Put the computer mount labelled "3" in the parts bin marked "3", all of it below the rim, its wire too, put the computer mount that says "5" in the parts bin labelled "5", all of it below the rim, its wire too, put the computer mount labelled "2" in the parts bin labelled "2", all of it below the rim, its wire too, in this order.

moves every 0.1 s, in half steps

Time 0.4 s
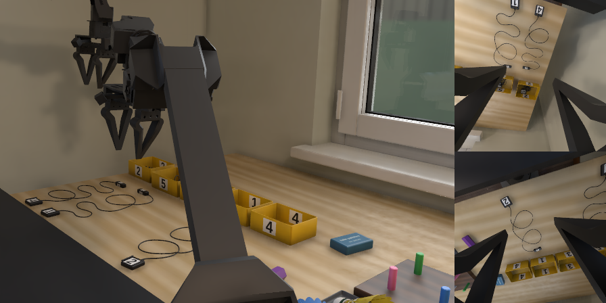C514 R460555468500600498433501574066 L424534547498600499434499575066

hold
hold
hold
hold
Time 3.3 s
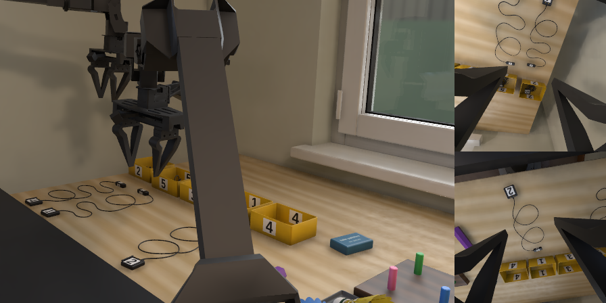C514 R468558467500600508422495562066 L434544548498600499434499575063

R591484489535462501500 L618574520
R589484490534460499500 L620576516
R589480490537460500500 L620576516
R589476490538460501500 L617578518502500492497
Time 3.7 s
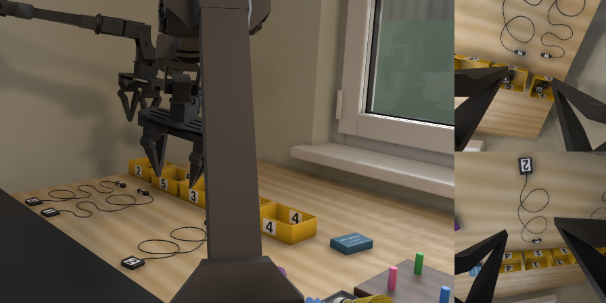C514 R482562465497598521410488541066 L451558551498600500434499575061

R587478491538462501500 L610580519
R588480493538462501500 L601580518
R587482494538462501500 L581580513
R585482495539462500500 L562574508
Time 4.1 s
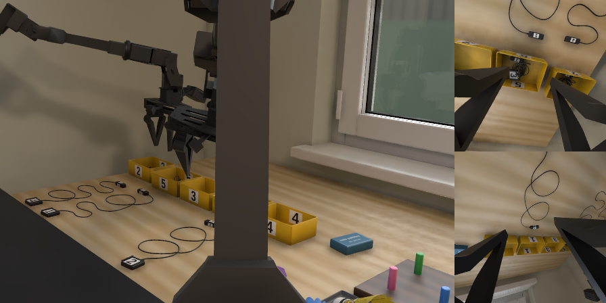C514 R495564462490593534403484516066 L465574554499600500434500575058

R584482493539464500500 L540562502
R583482491538464501500 L525546499
R582484490535464501500 L516522500
R582484490535464501500
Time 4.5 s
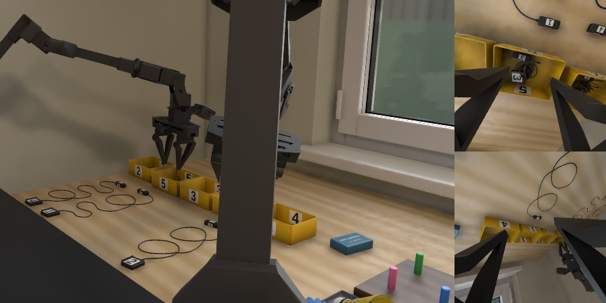C514 R508567461481587546402484489066 L469584555500600500434500575058

R583486491536466502500 L505498497
R586488492536466502500 L505492497
R588492493534466503500
R587502491532464503500
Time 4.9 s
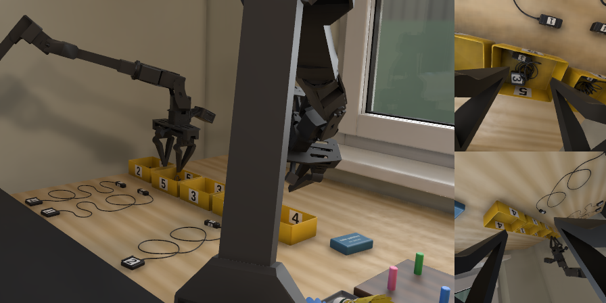C514 R518567459471579554406488468066 L469585555501600500434500575058

R580510491529464502500
R570512494529464502500
R562516499529468502500
R556528500524474502500
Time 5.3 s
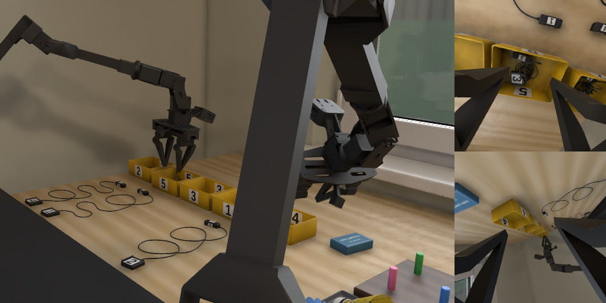C514 R531572456457571557417494445066 L469585555501600500434500575058

R541546504
R529560506512494500500
R517562509
R511552507
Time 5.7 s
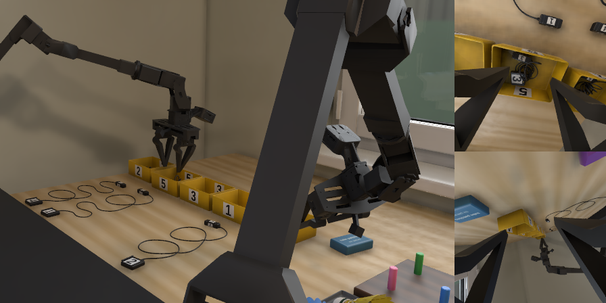C514 R536582456453567558421497438066 L469585555501600500434500575058

R509534504
hold
hold
hold
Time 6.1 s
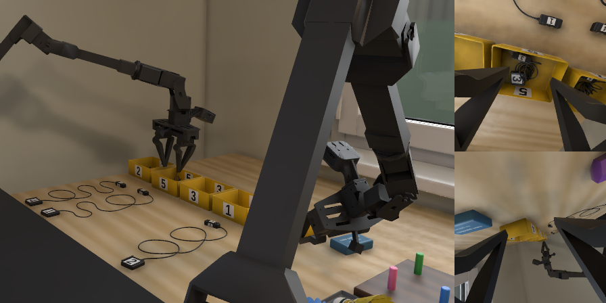C514 R536587456453566558421497439066 L469585555501600500434500575058

L507508500501500495500
L507526505502498492500
L508544507501496490500
L508552509501496490500
